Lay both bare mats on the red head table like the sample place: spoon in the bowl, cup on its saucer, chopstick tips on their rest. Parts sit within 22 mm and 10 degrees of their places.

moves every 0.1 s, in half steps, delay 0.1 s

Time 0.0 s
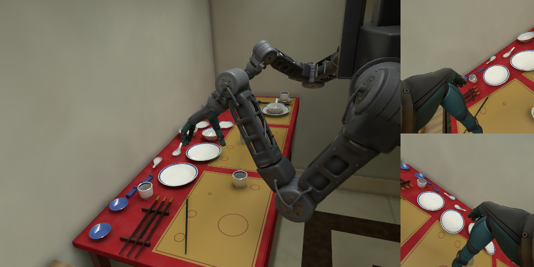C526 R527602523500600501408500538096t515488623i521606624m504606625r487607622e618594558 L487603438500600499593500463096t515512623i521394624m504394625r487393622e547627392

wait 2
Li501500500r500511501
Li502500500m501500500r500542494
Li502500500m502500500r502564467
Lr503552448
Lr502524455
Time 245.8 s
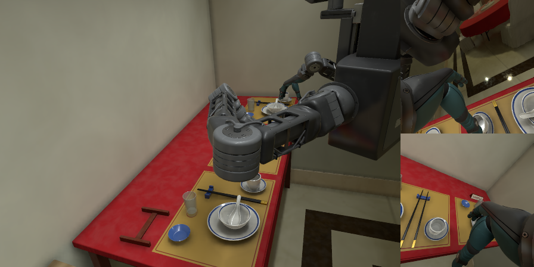C526 R599627580500600500440500580096t515488623i521606624m504606625r487607622e695620563 L530624450499600500402499521096t515512623i524394624m507394625r490460566e506574371

hold
hold
hold
hold
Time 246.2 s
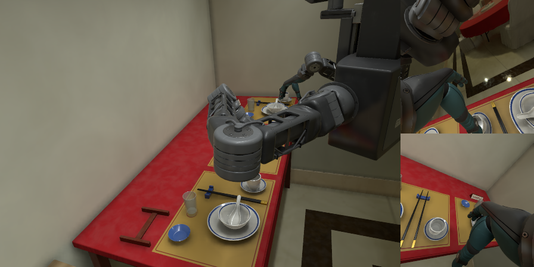C526 R599627580500600500440500580096t515488623i521606624m504606625r487607622e695620563 L529624449499600499402500521096t515512623i524394624m507394625r490460566e506574371

hold
hold
hold
hold
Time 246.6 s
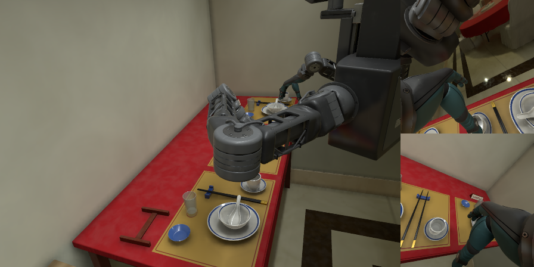C526 R599627580500600500440500580096t515488623i521606624m504606625r487607622e695620563 L529624449499600499402500521096t515512623i524394624m507394625r490460566e506574371

hold
hold
hold
hold
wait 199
done
